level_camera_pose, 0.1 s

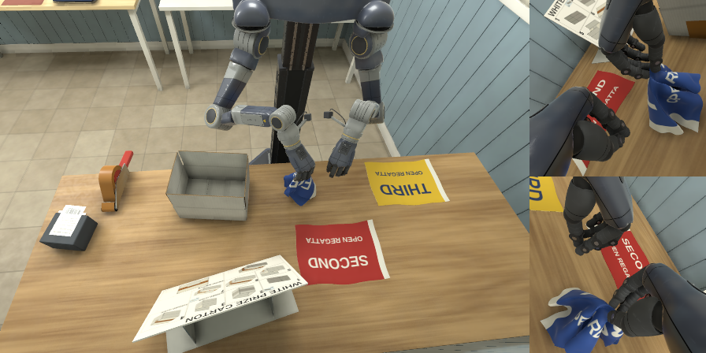R 163 791 527, 0 100 1, 67 1 -74, 0, tips 15 42 124, 21 58 124, 4 54 126, -13 51 121, -28 52 109. L 277 791 545, 0 100 0, 47 0 88, 0, tips 12 -46 122, 22 -50 126, 4 -60 125, -13 -50 122, -27 -53 110. Base. Camera 1745, 3 84 54, 100 -3 0
R541698382500600501567501426000t500500500i500500500m500500500r500500500l500500500 L569698386500600500547500588000t500500500i500500500m500500500r500500500l500500500 B500500500

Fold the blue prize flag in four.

R541698381500600501567501426000t502515494i500495498m500494497 Lt503499500i499501499
